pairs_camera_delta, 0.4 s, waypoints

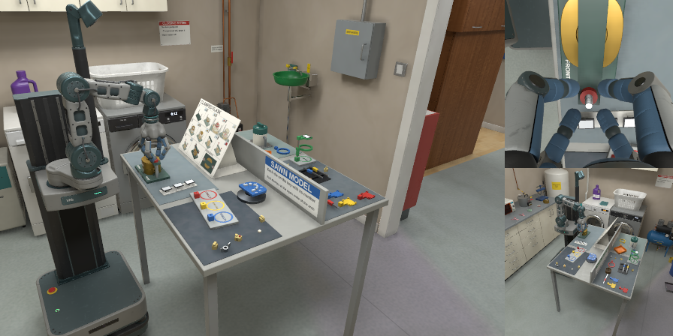R -431 -55 1604, -3 90 44, 98 11 -16, 38, tips 0 -29 157, 28 0 157, 0 28 157, -28 0 157. Base. Camera 1667, 3 -90 -44

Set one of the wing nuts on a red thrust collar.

position x=+60 y=-27 z=-44 rotation rx=+0.3 ry=+6.2 rz=-19.1 grip=-2 thumb thumb_x=+0 thumb_y=+1 thumb_z=+0 index index_x=-1 index_y=+0 index_z=+0 middle middle_x=+0 middle_y=+0 middle_z=+0 ring ring_x=+1 ring_y=+0 ring_z=+0 | base forward=+0 left=+0 turn_left=+0.0
